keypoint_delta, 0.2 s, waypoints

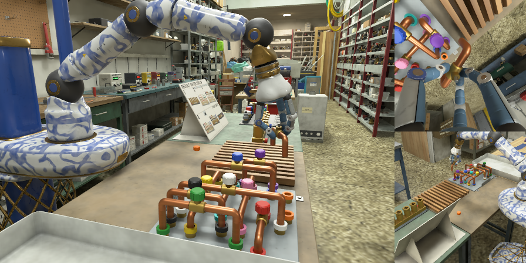R 225 176 701, 31 95 1, 95 -31 5, 11, tips 0 -30 146, 5 2 146, -6 2 145. Base. Camera 338, 0 24 97, 100 1 0

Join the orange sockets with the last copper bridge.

R499513462495501494510495483t500521491i476486480m524487481 B500500500
